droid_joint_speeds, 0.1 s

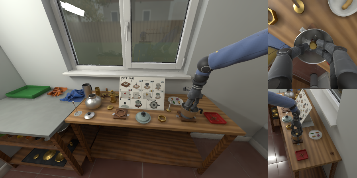R joints -20 137 -1 119 -45 25 -155, 598 -541 99, -1 0 -100, 38 -92 0, 23, tips 0 -24 176, 15 22 178, -15 22 178. Torso joints 525. Base. Camera 143 -22 577, 86 -15 -49, -17 -98 0

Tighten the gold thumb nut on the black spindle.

[-0.01, -0.03, 0.03, 0.00, -0.03, -0.01, 0.29, 0.90, 0.000, 0.022, 0.000, 0.000, -0.019, 0.000, 0.000, -0.012, 0.000, 0.000, 0.000, 0.000, 0.00]
